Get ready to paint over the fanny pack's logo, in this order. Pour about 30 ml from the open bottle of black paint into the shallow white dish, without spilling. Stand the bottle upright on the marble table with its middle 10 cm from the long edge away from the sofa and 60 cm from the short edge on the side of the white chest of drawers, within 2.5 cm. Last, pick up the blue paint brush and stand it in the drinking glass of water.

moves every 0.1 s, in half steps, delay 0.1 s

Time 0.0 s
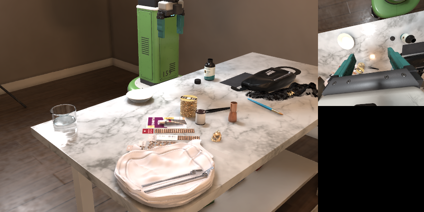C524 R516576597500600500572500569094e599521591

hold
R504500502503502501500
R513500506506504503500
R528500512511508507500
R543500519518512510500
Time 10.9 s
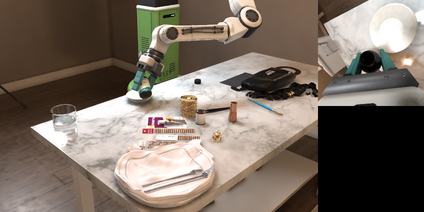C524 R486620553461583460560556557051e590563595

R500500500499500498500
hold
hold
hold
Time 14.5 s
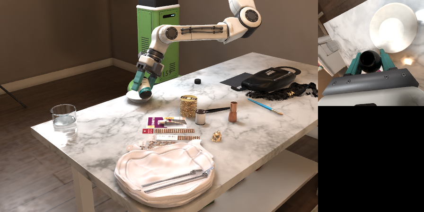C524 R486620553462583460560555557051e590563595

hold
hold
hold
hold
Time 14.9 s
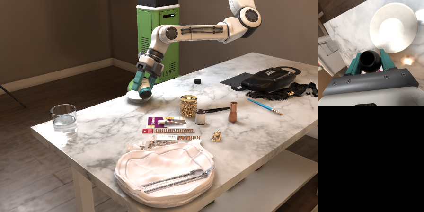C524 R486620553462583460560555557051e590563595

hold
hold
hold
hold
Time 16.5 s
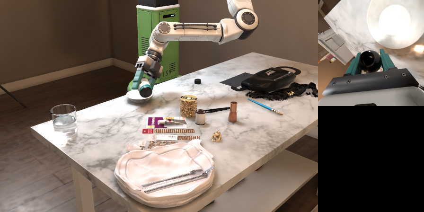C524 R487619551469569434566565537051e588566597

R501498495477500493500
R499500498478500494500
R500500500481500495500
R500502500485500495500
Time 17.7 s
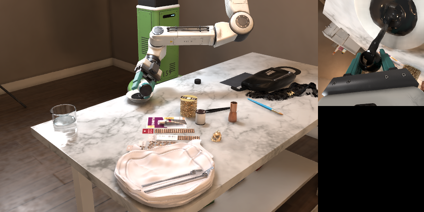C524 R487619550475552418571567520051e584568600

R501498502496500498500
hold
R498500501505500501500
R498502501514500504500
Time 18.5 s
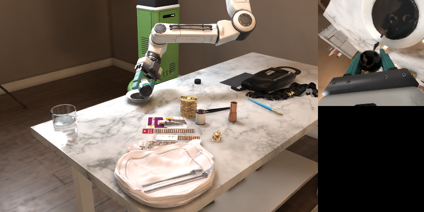C524 R487619550471566430567566534051e587566598

R499500505530500508500e511488487
R498500504523500507500
hold
hold
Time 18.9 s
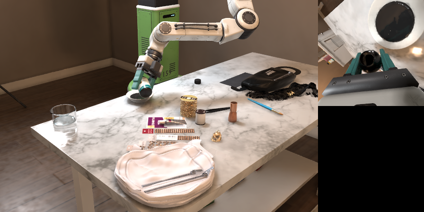C524 R487619551467575442564562545051e588565596

hold
hold
hold
hold
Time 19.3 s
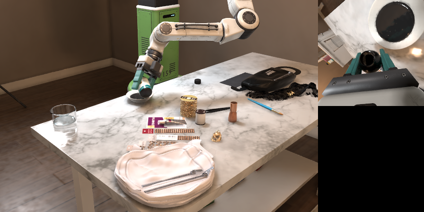C524 R487619551467575442564563545051e588565596

hold
hold
hold
hold
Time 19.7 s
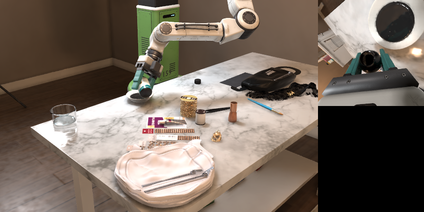C524 R487619551467575442564563545051e588565596

hold
R499500503505500501500
R500500504512500505500
R500502507522500506500
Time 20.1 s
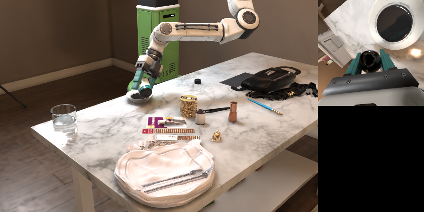C524 R486619552466576445563562547051e589565596

R499502510530502508500e506488487
R496500514534502510500e505486485
R496496514534500510500e507488489
R497490515537500511500
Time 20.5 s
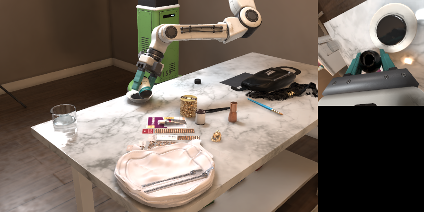C524 R486620554461585464559553560051e590562594

R498484517537502511500
R501476522537504511500
R502468524536504509500
R503462526537504508500
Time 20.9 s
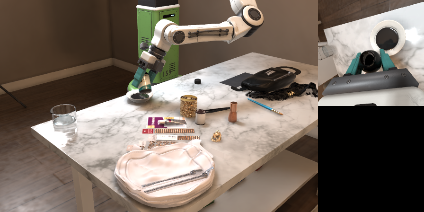C524 R486615559454588488557540572051e591561593

R506458529537504508500e505492493
R510456533537506508500e511494496
R520456542535508508500e516500504
R539462558532512507500e530508520
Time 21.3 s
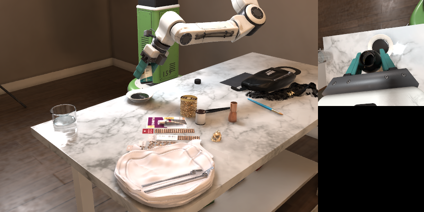C524 R488606566449585513558523578051e594561593

R555470574531516505500e542514531
R567478583527520503500e547518540
R573484589524522502500e549518543
R574484591524522502500e550516545
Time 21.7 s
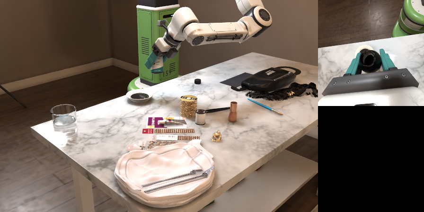C524 R502601583449578535567511573051e604564601

R573486589524522502500e546514547
R567504579522520501500e537514548
R555526565519516501500e529514546
R533550541512510500500
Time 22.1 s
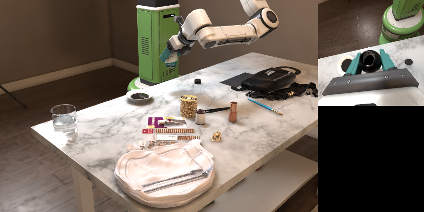C524 R515601599453570554576502565051e612567611

R515566517
R505574504
R501572502499502498500
R500570500
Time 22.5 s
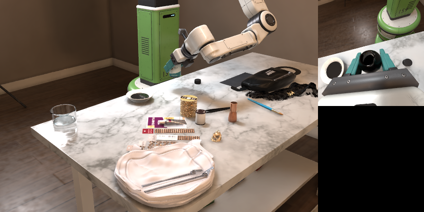C524 R517616601455569556578500563051e611571616

R499566498
R500548500
R500526500
R500512500
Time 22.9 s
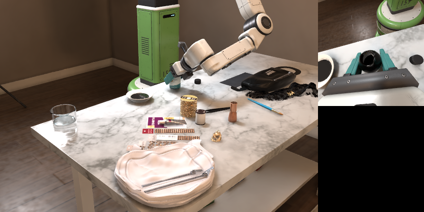C524 R517626601455569556578500563051e608573618

R500506500500500500527
hold
R500500500
R500500500
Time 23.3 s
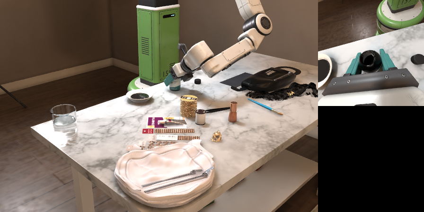C524 R517627601455569556578500563053e608573618

hold
hold
hold
hold
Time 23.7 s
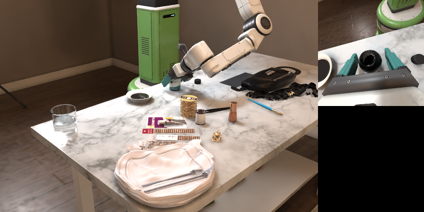C524 R517627601455569556578500563078e608573618

hold
hold
R506490494e508492493
R511478487e514488487
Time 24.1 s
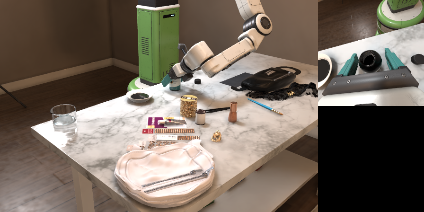C524 R517626601455569556578500563078e608572618

R520460474
R528444465
R537434455
R544432453496500498500
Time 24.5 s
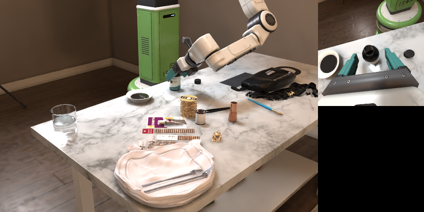C524 R523616594455570556578500563078e613568614

R560438451491502493500
R576448451487504489493e551454477
R589474450480504486500e556450486
R599498451474506483487e559454498
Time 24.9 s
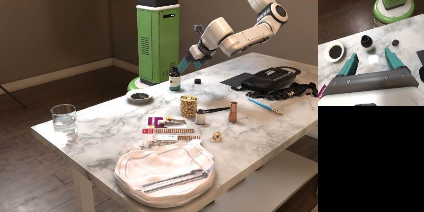C524 R538606583461578549579501561078e623559609

R604516453473506481500e557458506
R606522452472506479483
R604522453470506480500
R604524453470506480494
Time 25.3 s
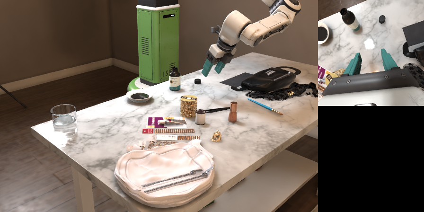C524 R561610573475591533582502557058e634551612

R607524454472506479500e545462518
R604524453471506478495e543462519
R604524453472506479500e538468522
R601526455473506481500e531476526
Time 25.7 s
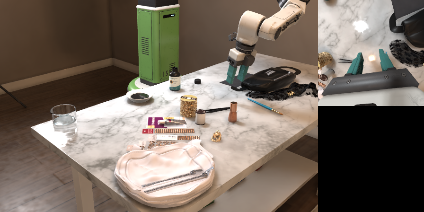C524 R583615564490599514585501553047e643544617

R591528458478506485500
R577528464483504487500
R555522475490502492500
R531514486494502497500
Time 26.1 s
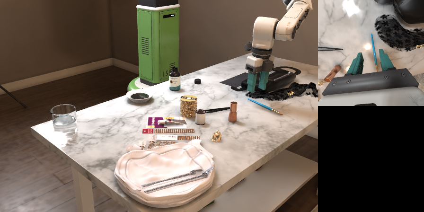C524 R599621556499600502586500551047e646542621

R513506495496500498500
hold
R500500500
hold
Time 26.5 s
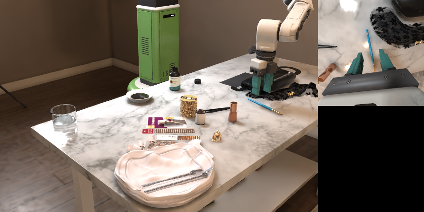C524 R601622556500600500586500551047e647542621

hold
R498512501
R498526501
R497542502500502500500e490514499
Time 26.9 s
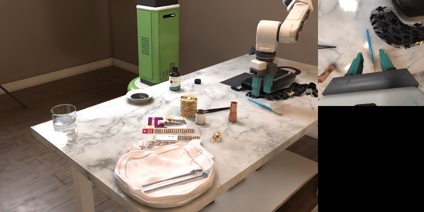C524 R601624556500600500586500551047e646543621

R497548502
R498540501
R500526500
R500516500
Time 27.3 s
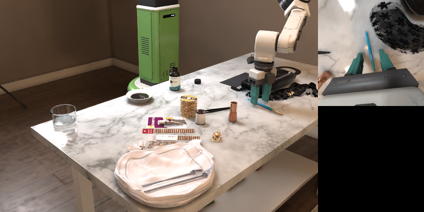C524 R601633556500600500587500550047e643546621

R498510501
R498504501
hold
R500500500500500500460
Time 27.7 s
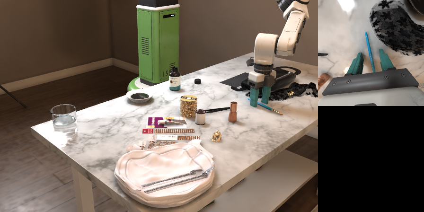C524 R601634556500600500587500550047e643547621

R500500500500500500460
R500500500500500500460
hold
R503498501500500500461
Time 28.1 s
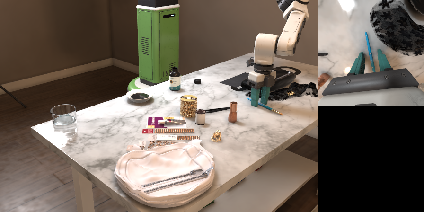C524 R600634556500600500587500550029e643547621

hold
R500500500
hold
hold
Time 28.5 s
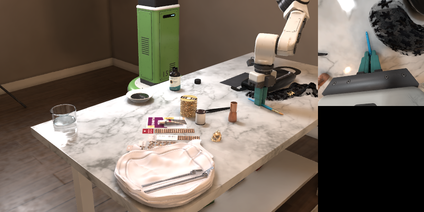C524 R601634556500600500587500550007e643547621

hold
hold
hold
R500484500
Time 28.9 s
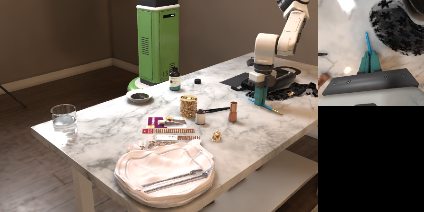C524 R601634556500600500587500550007e643547621

R497464499
R492436498501498502500e518472494
R479416496501496506500e519466489
R458408488503490510500
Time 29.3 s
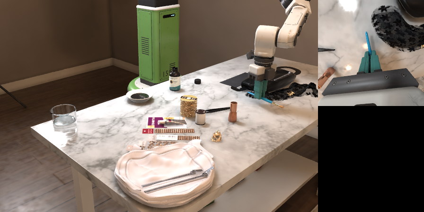C524 R599622555498600500586501551007e646542621

R435416480504484514500
R415430473504480519500
R404444470505478520500e468510456
R396456468506476522500e459514454
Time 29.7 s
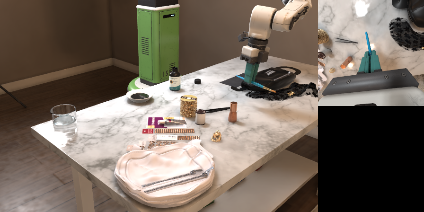C524 R582607550486599502577510563007e642542613

R393464468505474525500e454520457
R392468466505474525500e452524461
R392468466505474525500e450522462
R392466466505474525500e449520465
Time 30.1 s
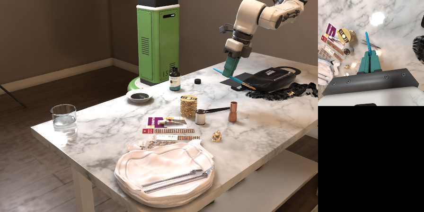C524 R560599543469595502562518576007e632546604

R394466465505472525500e448518466
R394466465504472523500e446516467
R393466463504474523500e445514470
R393466463503474526500e443514471
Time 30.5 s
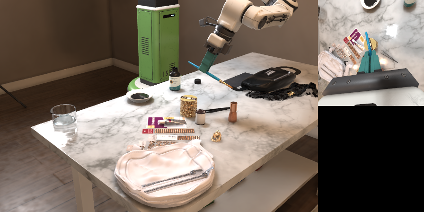C524 R537592535453588498542524588007e620549596

R393466463503474526500e444512472
R394466465505474525500e443510473
R394464465504474523500e441508474
R394464462504472523500e441506474
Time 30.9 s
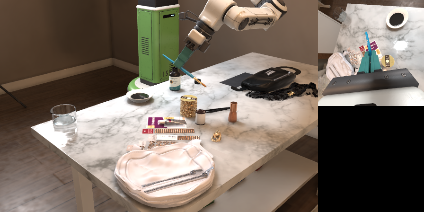C524 R515585527439579492520525595007e608551590

R394464462503472526500e439504475
R394466462503472526500e438502478
R394464462502474524500
R396464461504474523500
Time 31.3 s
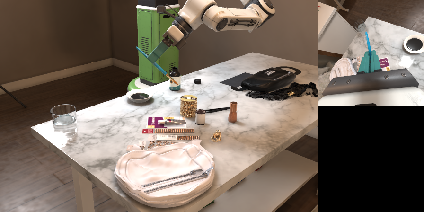C524 R492578519429568482497523597007e595551584

R396464461504472523500
R396464461502472524500e431490480
R398462460502472524500e431484480
R400462459503472526500e425482483
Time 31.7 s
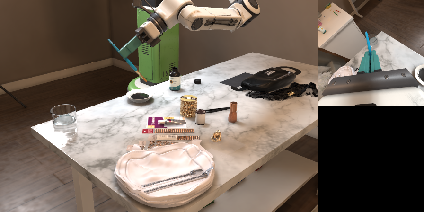C524 R470570511423556470475517595007e579548580

R398462460503472526500e420480486
R398464460504472523500
R398464460504474523500
R398468460503476521500
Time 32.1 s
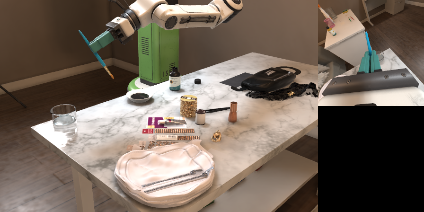C524 R449563503421544457455506589007e561543577

R401476461501478518500
R408488466500484512500
R422498469500490507500
R444502475
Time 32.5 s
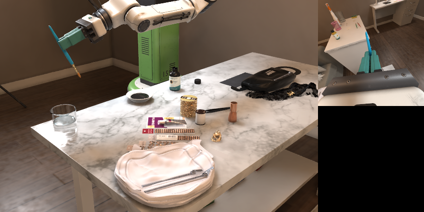C524 R429560496422537450445499584007e537534580

R466506485
R484506493
hold
hold
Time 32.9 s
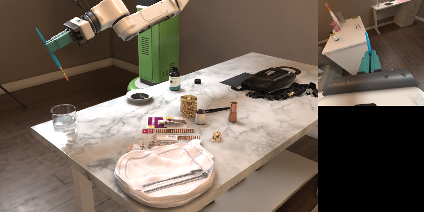C524 R425561494423537449444499583007e527529583

hold
hold
hold
hold
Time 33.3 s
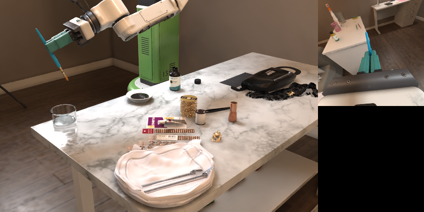C524 R425561494423537448444500583007e527529583

R502498499
hold
R500498500
hold
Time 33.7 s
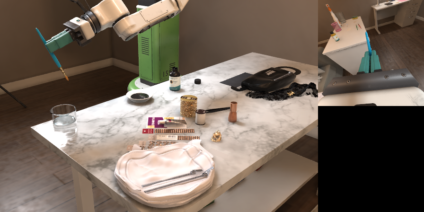C524 R425561494423537448444500583007e527529583

hold
R500500500
R500506500
R500516500e500516500
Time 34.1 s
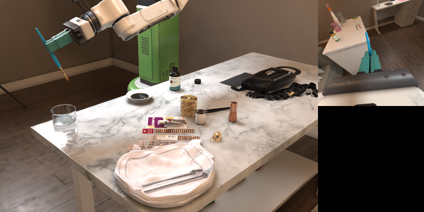C524 R425561494423537448444500583007e526528583

R500528500e503532498
R502540499e503542498
R498546501e495542503
R500554500e490544506
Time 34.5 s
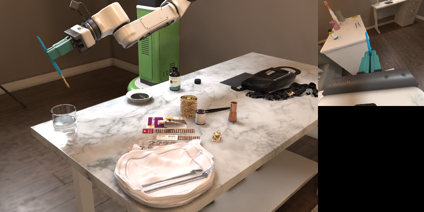C524 R425570494423537448444500583007e526536583

R500550500e493544504
R500544500e498542501
R500540500e500542500
R500538500e502542499
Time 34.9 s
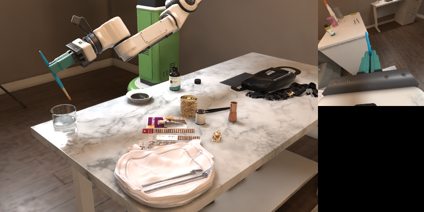C524 R425580494423537448444500583007e526546584

R500540500e502542499
R500544500e498542501
R500542500e500542500
R500542500e500542500
